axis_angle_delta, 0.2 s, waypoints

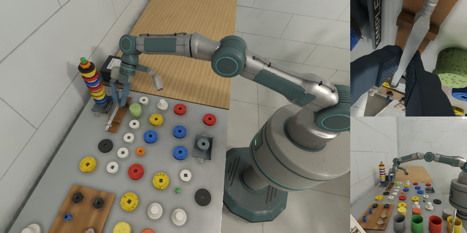R 797 224 47, -1 58 -81, -96 -23 -15, 11. Camera 384 591 714, 21 -51 -83, -90 -44 4

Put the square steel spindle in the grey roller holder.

position: -1.6 0.2 3.1; rotation: -0.66 0.72 -0.22 4.5; gripper: 0.0
